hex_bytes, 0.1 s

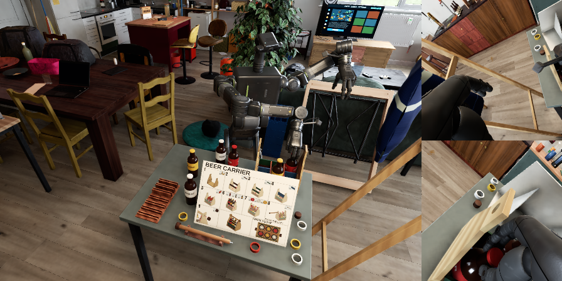R 448 818 1004, 0 100 1, -25 0 -97, 19, tips 16 28 124, 24 62 125, 6 63 125, -10 43 56, -22 42 51. L 669 534 1179, 0 100 0, -6 0 100, 96, tips 15 12 123, 24 -105 124, 6 -106 125, -10 -40 66, -21 -39 60. Base. Camera 993, 1 59 81, 100 -1 0

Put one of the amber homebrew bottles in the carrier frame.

80280480B800800800D0F8007C080D80682180780082780D8008008008008008008028057FE800800800000800800800800800800800800800800800800800800800800800800
